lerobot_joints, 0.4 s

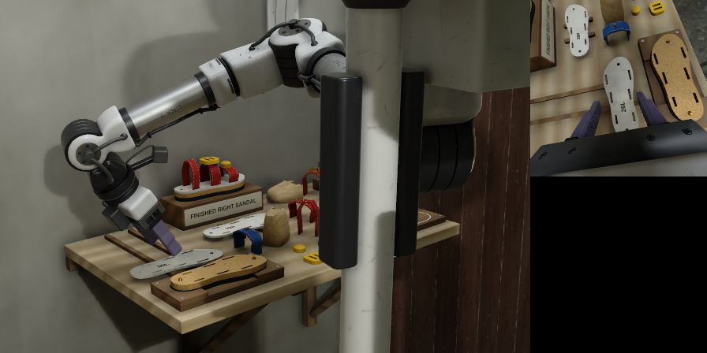R joints 13 103 -110 97 -91 100 159, 712 159 893, 11 -53 -84, -98 -21 0, 62. Torso joints 652. Base. Camera -418 518 1328, 86 -43 -27, -45 -89 -3
{"j1.pos": 13.3, "j2.pos": 103.4, "j3.pos": -110.1, "j4.pos": 97.4, "j5.pos": -90.5, "j6.pos": 99.7, "j7.pos": 158.9, "grip.pos": 57, "t1.pos": 651.6, "forward.pos": 0.0, "left.pos": 0.0, "turn_left.pos": 0.0}

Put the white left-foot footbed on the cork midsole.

{"j1.pos": 13.3, "j2.pos": 102.8, "j3.pos": -110.7, "j4.pos": 97.6, "j5.pos": -91.2, "j6.pos": 99.0, "j7.pos": 159.4, "grip.pos": 57, "t1.pos": 651.5, "forward.pos": 0.2, "left.pos": 0.0, "turn_left.pos": 0.0}
